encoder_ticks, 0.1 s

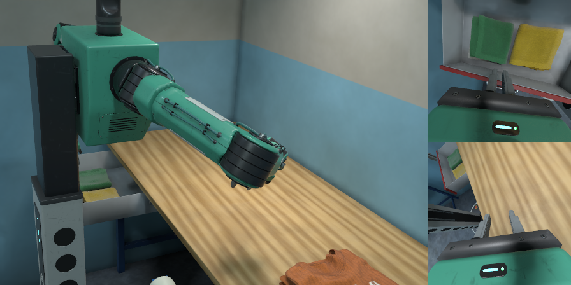R joints 59 79 -87 125 105 -46 -41, 394 -254 1007, -1 64 -77, 94 -26 -22, 42. L joints 26 89 -129 131 -29 -61 109, 43 465 839, 21 23 -95, 0 -97 -24, 12. Torso joints 781. Base. Camera -366 -1408 1696, 46 81 -37, 88 -47 6
2721,2947,1059,3470,3242,1530,1587,42,2344,3063,575,3544,1720,1358,3292,12,781,0,0,2048

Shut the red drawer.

2721,2946,1059,3469,3241,1529,1587,42,2298,3052,544,3500,1566,1374,3419,10,781,0,0,2048
